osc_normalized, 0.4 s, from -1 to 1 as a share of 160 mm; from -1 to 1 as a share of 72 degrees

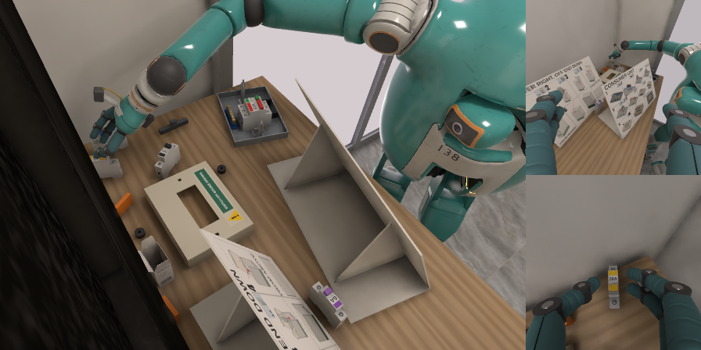R 382 -753 110, 38 -59 -71, -84 -54 0, 34, tips 0 -26 145, 12 25 147, -12 25 147. L 452 117 412, -9 -91 -40, -100 10 0, 126, tips 0 75 145, 12 -74 147, -12 -74 147. Base. Camera 797 -256 739, -60 -17 -78, -36 93 7

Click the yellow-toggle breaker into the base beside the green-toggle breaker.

[0.012, -0.009, -0.056, 0.000, 0.000, 0.000, 0.46, 0.000, 0.000, 0.000, 0.000, 0.000, 0.000, 0.000, 0.000, 0.000, 0.000, 0.000, 0.000, 0.000, 0.000, 0.000, -1.00, 0.000, 0.000, 0.000, 0.000, 0.000, 0.000, 0.000, 0.000, 0.000, 0.000, 0.000, 0.000]
